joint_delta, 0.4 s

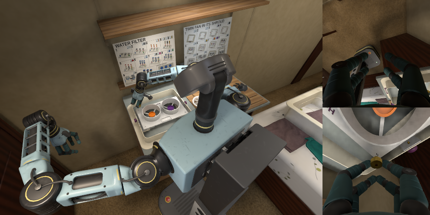R joints 96 11 -102 69 -88 64 113, 593 21 110, 26 20 -94, -59 81 1, 18, tips 18 -17 130, 19 17 131, -19 6 127, -19 -6 127. L joints 121 74 -118 83 -73 97 -21, 453 446 177, -9 -15 -98, 87 -50 0, 33, tips 18 25 131, 19 -25 131, -19 -25 131, -19 25 131. Torso joints 648. Base. Camera -133 283 828, 59 -37 -72, -58 -81 -6

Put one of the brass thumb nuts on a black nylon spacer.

R476472494463488473484485t500509497i500483494m500495498r500505498 L500500500500501500500499i500500500m500500500r500500500 B500500500
